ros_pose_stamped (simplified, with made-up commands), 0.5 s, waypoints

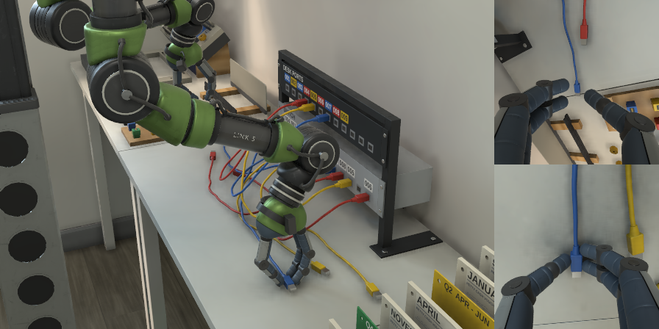R 303 -275 818, 4 -10 -99, 100 3 4, 11, tips 0 -15 146, 12 13 147, -12 13 147. L 354 353 947, 31 -5 -95, -84 46 -29, 18, tips 0 18 145, 12 -17 146, -12 -17 146. Base. Camera -114 -1194 1527, 32 84 -43, 93 -37 -3
right_pose: {position: {x: 0.3030, y: -0.2752, z: 0.8180}, orientation: {x: 0.696, y: 0.716, z: -0.022, w: 0.052}}
right_gripper: {position: 0.0107}
right_thumb: {thumb_x: 0.0000, thumb_y: -0.0150, thumb_z: 0.1455}
right_index: {index_x: 0.0115, index_y: 0.0125, index_z: 0.1467}
right_middle: {middle_x: -0.0115, middle_y: 0.0131, middle_z: 0.1472}
left_pose: {position: {x: 0.3544, y: 0.3533, z: 0.9465}, orientation: {x: -0.509, y: 0.846, z: -0.101, w: 0.120}}
left_gripper: {position: 0.0178}
left_thumb: {thumb_x: 0.0000, thumb_y: 0.0178, thumb_z: 0.1454}
left_index: {index_x: 0.0115, index_y: -0.0172, index_z: 0.1464}
left_middle: {middle_x: -0.0115, middle_y: -0.0171, middle_z: 0.1461}
base: {forward: 0.0000, left: 0.0000, turn_left: 0.000}

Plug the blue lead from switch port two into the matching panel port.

right_pose: {position: {x: 0.2977, y: -0.2683, z: 0.8399}, orientation: {x: 0.696, y: 0.716, z: -0.021, w: 0.052}}
right_gripper: {position: 0.0000}
right_thumb: {thumb_x: 0.0000, thumb_y: 0.0044, thumb_z: 0.1361}
right_index: {index_x: 0.0115, index_y: -0.0014, index_z: 0.1405}
right_middle: {middle_x: -0.0115, middle_y: -0.0029, middle_z: 0.1402}
left_pose: {position: {x: 0.3544, y: 0.3533, z: 0.9463}, orientation: {x: -0.509, y: 0.846, z: -0.101, w: 0.120}}
left_gripper: {position: 0.0179}
left_thumb: {thumb_x: 0.0000, thumb_y: 0.0191, thumb_z: 0.1456}
left_index: {index_x: 0.0115, index_y: -0.0172, index_z: 0.1462}
left_middle: {middle_x: -0.0115, middle_y: -0.0179, middle_z: 0.1465}
base: {forward: 0.0002, left: -0.0002, turn_left: 0.000}
